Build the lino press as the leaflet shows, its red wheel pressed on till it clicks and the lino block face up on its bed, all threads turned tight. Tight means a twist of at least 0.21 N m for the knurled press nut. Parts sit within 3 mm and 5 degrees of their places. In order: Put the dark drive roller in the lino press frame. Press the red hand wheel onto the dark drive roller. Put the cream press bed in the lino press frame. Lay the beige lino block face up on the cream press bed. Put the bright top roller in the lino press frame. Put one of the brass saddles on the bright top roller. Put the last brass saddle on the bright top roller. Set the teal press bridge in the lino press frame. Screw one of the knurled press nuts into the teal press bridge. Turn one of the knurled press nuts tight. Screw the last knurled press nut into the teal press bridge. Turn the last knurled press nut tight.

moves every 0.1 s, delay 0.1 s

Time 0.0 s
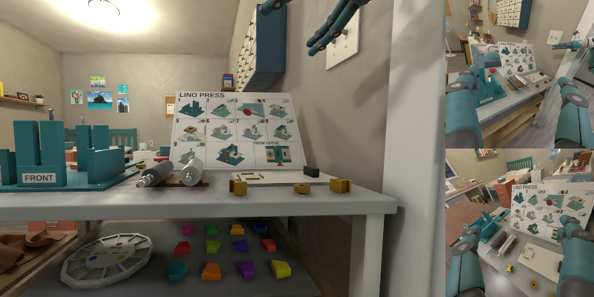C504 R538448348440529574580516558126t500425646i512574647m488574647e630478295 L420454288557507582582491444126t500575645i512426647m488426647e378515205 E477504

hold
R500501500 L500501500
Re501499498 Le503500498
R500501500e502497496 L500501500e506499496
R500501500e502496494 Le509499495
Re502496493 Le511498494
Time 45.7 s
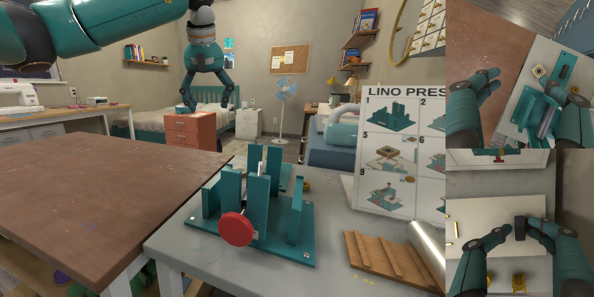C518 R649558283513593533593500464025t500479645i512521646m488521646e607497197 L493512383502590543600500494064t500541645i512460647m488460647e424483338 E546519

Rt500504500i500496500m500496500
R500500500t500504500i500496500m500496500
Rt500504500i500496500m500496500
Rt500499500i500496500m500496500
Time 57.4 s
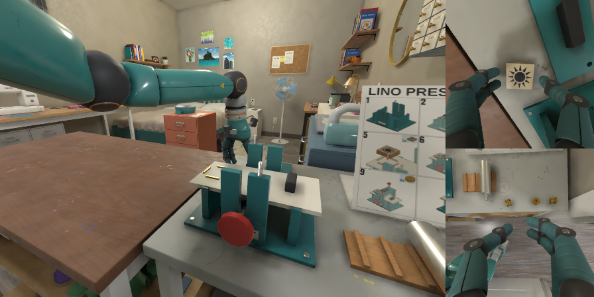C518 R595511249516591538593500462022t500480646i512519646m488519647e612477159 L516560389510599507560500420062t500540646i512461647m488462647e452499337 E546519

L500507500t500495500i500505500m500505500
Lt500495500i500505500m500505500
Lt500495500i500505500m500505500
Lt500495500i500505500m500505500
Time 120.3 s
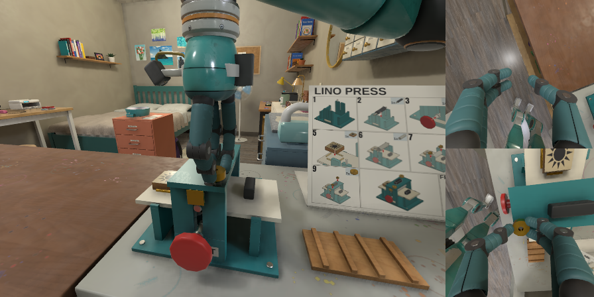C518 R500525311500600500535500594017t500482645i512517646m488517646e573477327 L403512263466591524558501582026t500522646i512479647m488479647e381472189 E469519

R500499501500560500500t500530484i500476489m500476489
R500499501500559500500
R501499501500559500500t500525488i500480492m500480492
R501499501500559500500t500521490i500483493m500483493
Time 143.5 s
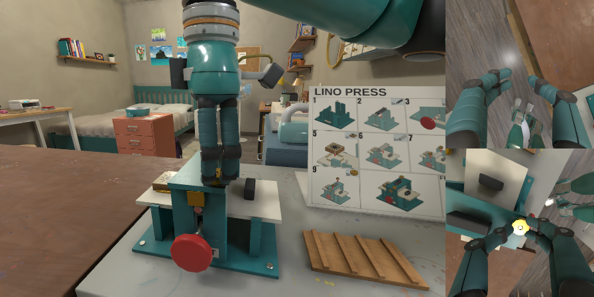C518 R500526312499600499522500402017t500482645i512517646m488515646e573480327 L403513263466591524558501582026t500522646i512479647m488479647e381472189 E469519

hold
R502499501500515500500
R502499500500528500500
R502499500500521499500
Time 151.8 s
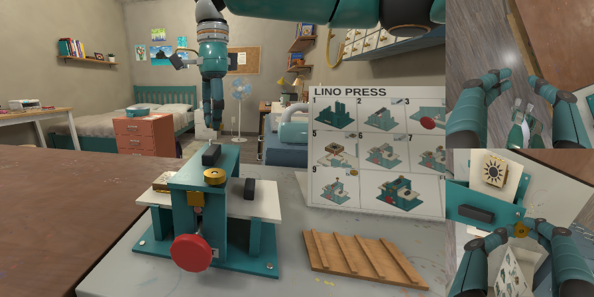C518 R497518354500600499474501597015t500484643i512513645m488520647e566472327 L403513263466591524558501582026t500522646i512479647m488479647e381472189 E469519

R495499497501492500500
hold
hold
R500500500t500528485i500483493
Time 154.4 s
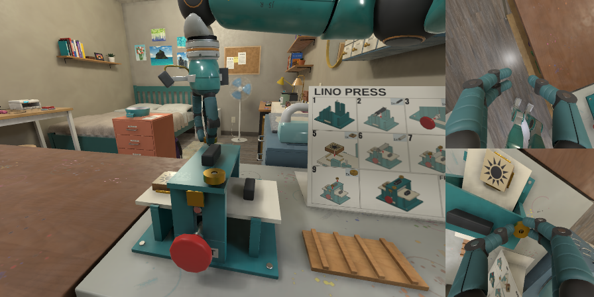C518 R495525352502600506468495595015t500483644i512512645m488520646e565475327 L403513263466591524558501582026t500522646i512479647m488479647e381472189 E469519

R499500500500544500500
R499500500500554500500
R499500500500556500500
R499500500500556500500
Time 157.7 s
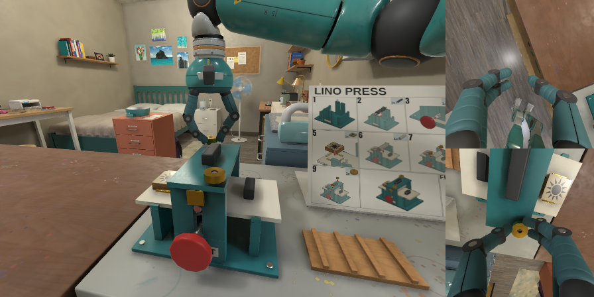C518 R496524352499600499401499484021t500478645i512513645m488520646e566482327 L403512263466591524558501582026t500522646i512479647m488479647e381472189 E469519

R499497502500442500500t500497500i500510501e502485501
R499499501500440501500t500496500
R500501501500441500500t500497501i500507501
R500499501500441500500m500500501
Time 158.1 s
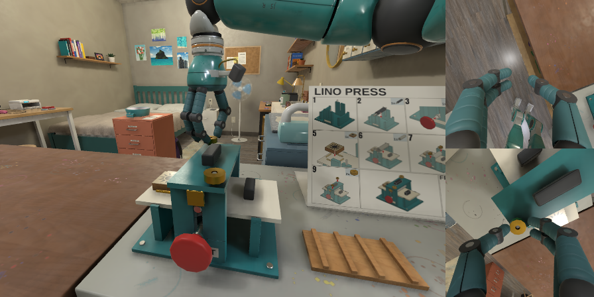C518 R496523352499600499456499410033t500474645i512523646m488525646e566477327 L403513263466591524558501582026t500522646i512479647m488479647e381472189 E469519

R500499500500441500500
R500500500500441500500
R499500500500440500500i500501500
R499500500500440500500
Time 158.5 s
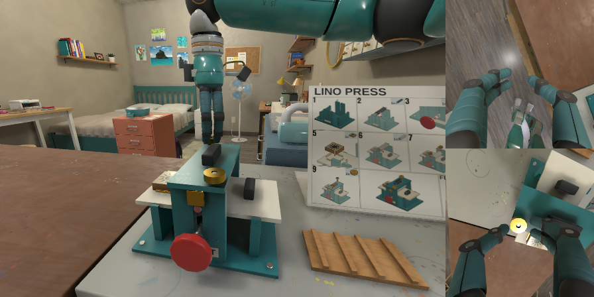C518 R496523352500600499531499405034t500474645i512524646m488525647e566476327 L403512263466591524558501582026t500522646i512479647m488479647e381472189 E469519

R499500499500441500500
R500500499500441500500
R500500500499441500500
R500500500499441500500
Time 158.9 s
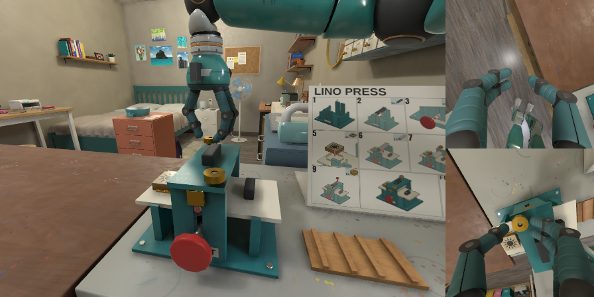C518 R496523352500600499593500463034t500474645i512525646m488525647e566475327 L403512263466591524558501582026t500522646i512479647m488479647e381472189 E469519

R500500499500441501500
R500500499500441501500
R501500500500440500500
R500500500500441500500
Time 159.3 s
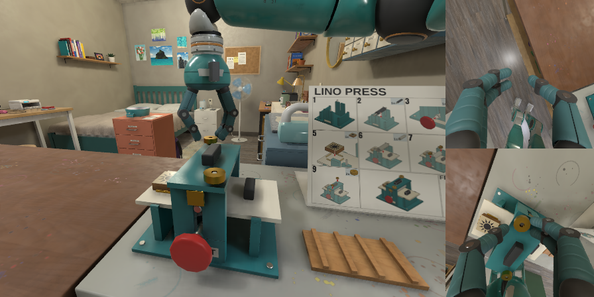C518 R496523352499600499588501548034t500474645i512525646m488525647e566474328 L403512263466591524558501582026t500522646i512479647m488479647e381472189 E469519

R500500500500441500500
R501500499500441500500
R501500500500440500500
R501500500500441500500
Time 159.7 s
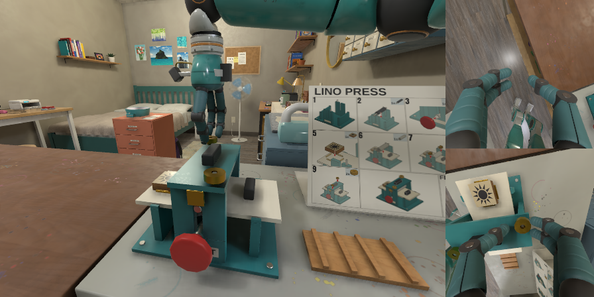C518 R496523351500600499519501598034t500474645i512525646m488525647e566474328 L403512263466591524558501582026t500522646i512479647m488479647e381472189 E469519

R501501500499441500500
R500502500499441500500
R500504501500441501500
R500504501500444501500
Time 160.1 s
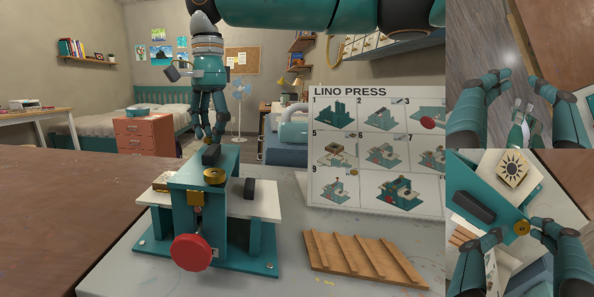C518 R496524352500600499436501577034t500474645i512525646m488525647e566473328 L403512263466591524558501582026t500522646i512479647m488479647e381472189 E469519

R501503500500465500500
R500501500500487500500
hold
hold
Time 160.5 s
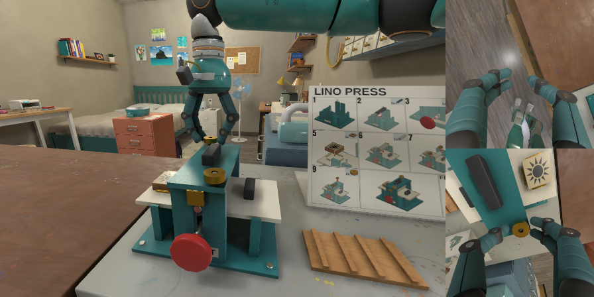C518 R496525352499600499410500544034t500474645i512525646m488525647e567474328 L403512263466591524558501582026t500522646i512479647m488479647e381472189 E469519

R500500501500503499500t500504500i500496500m500495500
R500500501501506499500t500505500i500495500m500494500
R500500501501508500500
R500499500500511500500t500505500i500495500m500494500
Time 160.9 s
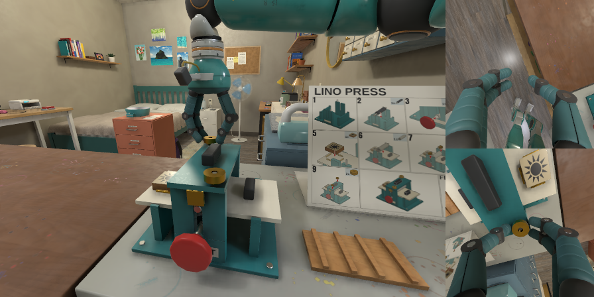C518 R496525352500600500414500550026t500478645i512521646m488520647e567473328 L403512263466591524558501582026t500522646i512479647m488479647e381472189 E469519

R500500500500529500500t500502500i500495500m500494499
R499500500500548500500t500499500m500499499
R499500500500557500500t500499500i500495500
R500500499500559500500i500495500
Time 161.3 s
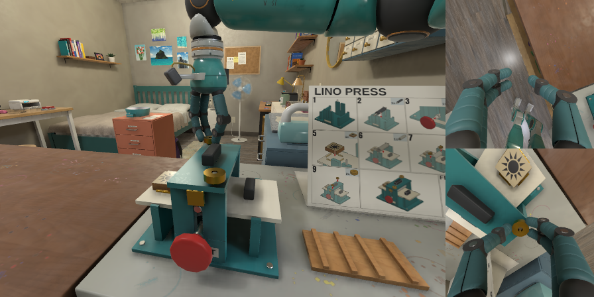C518 R496525352500600499458501591023t500478646i512517647m488521647e566474328 L403512263466591524558501582026t500522646i512479647m488479647e381472189 E469519

R501500499501560500500t500501500i500500499
R501501500501560500500t500513496i500492497m500489497
R501501499500559500500t500524490i500483493m500480493
R501500499500559500500t500530484i500476489m500474489
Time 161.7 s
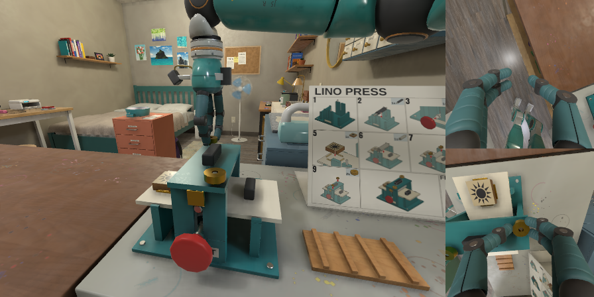C518 R496525352500600500544500590019t500482645i512516646m488520647e566474327 L403512263466591524558501582026t500522646i512479647m488479647e381472189 E469519

R501500499500559500500t500528485m500474489
R501500499500559500500t500528485i500476489m500474489
R501499498500559500500
R501499498500559500500
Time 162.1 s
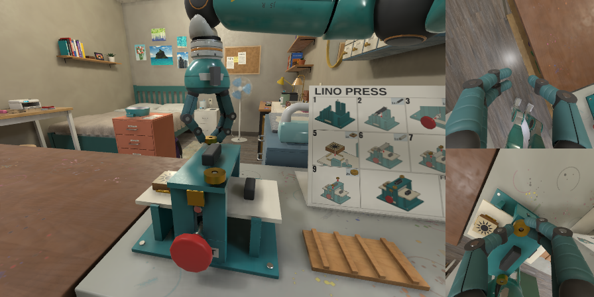C518 R496525353500600500597500524017t500482644i512515646m488519646e566475327 L403512263466591524558501582026t500522646i512479647m488479647e381472189 E469519

R500500497500560500500
R500499497500560500500
R500499497500559500500
R499499497500559501500
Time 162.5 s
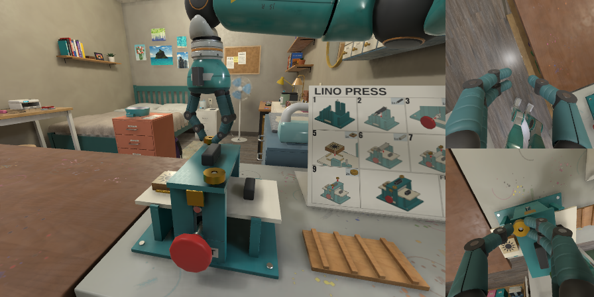C518 R496525353501600500580500439017t500482645i512515646m488518646e565476327 L403512263466591524558501582026t500522646i512479647m488479647e381472189 E469519

R499499497500559501500
R498499497500559501500
R498499497500559500500
R498499497500559500500e498506500
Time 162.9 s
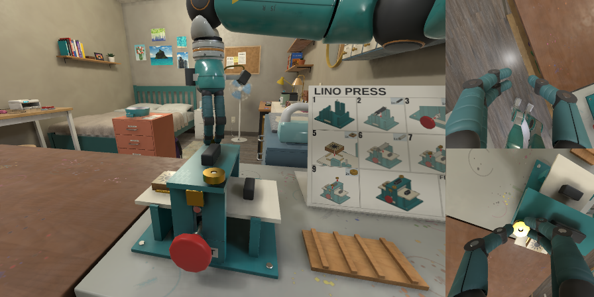C518 R497525353500600499504499400017t500482645i512514646m488518646e566477327 L403512263466591524558501582026t500522646i512479647m488479647e381472189 E469519

R497499498501559500500
R497499498501559501500
R497499498501559501500
R497499499501559500500
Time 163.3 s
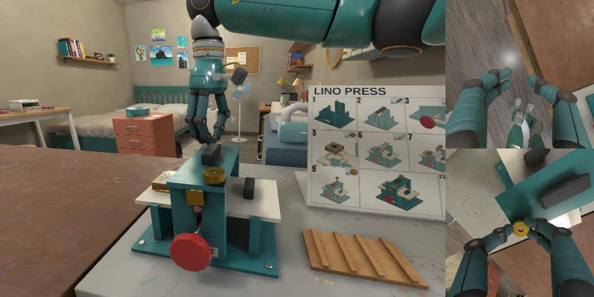C518 R497525353500600499433500426017t500482645i512514646m488518646e565479327 L403512263466591524558501582026t500522646i512479647m488479647e381472189 E469519

R497499499501559500500
R498499499501555501500
R498499500500535501500
hold
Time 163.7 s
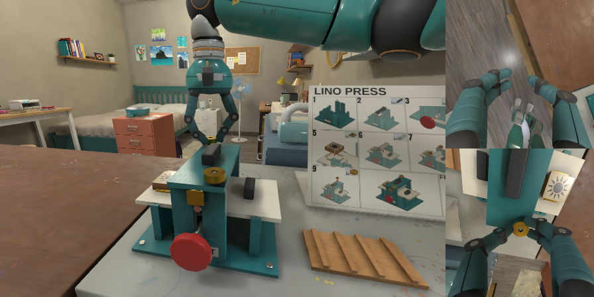C518 R497525352500600500400500498017t500482645i512514646m488518646e566480327 L403512263466591524558501582026t500522646i512479647m488479647e381472189 E469519

R498499500500502500500
hold
hold
Rt500522490i500483493m500481493
R498498501500498500500t500508497i500494498m500493498
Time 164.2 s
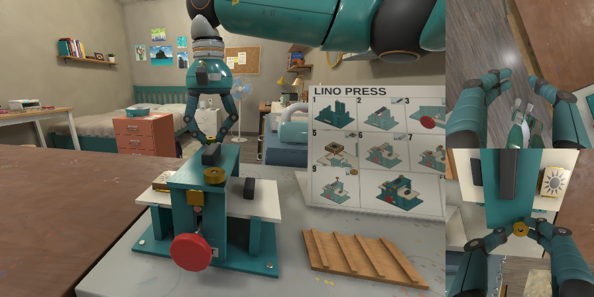C518 R497525352500600499400500503017t500482645i512514646m488518646e565480327 L403512263466591524558501582026t500522646i512479647m488479647e381472189 E469519

R499497501500495500500t500499500i500501500m500501500
R500497501500489500500t500498500i500502500m500502500
R500496501500470500500t500498500i500503500m500504500
R500495501500451500500t500497500i500504500m500504500
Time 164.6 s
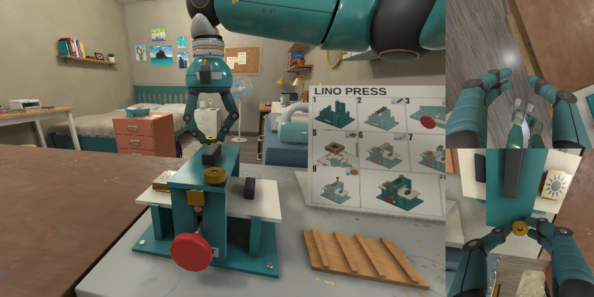C518 R496524352500600499400500490023t500479645i512517647m488520647e565480327 L403512263466591524558501582026t500522646i512479647m488479647e381472189 E469519

R500497500500442500500t500495500i500508500m500505500
R500500500500440500500t500497500
R499500501500440500500t500498500m500502500
R499500501500440500500
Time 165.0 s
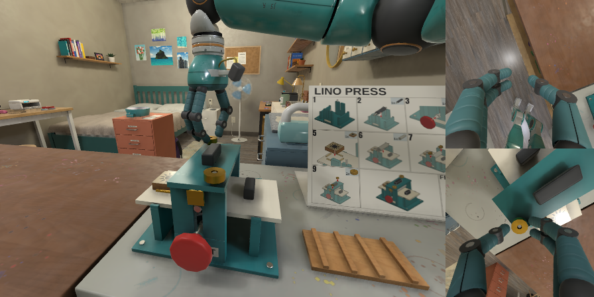C518 R496523353500600500451500413033t500475645i512524647m488525647e565478327 L403512263466591524558501582026t500522646i512479647m488479647e381472189 E469519

R500500500499440500500
R500500499499441500500
R499500500500441500500
R499500500500441500500
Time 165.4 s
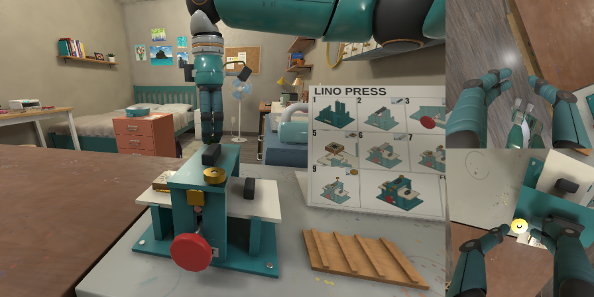C518 R496523353500600499526499404033t500474645i512525647m488525647e566477327 L403512263466591524558501582026t500522646i512479647m488479647e381472189 E469519

R499500500500440500500
R500500500500441500500
R500500499500441500500
R500500499500440500500
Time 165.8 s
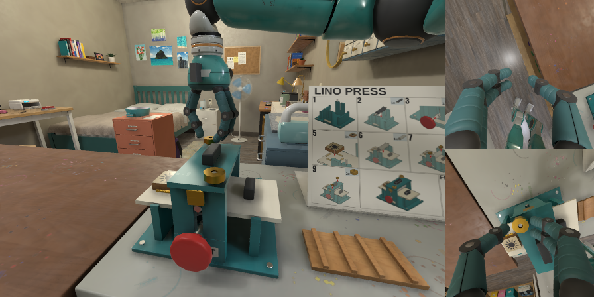C518 R496523353500600500595500470033t500474645i512525647m488525647e566475328 L403512263466591524558501582026t500522646i512479647m488479647e381472189 E469519

R500500499499440500500
R500500499499440500500
R500500500500441500500
R501500500500440500500
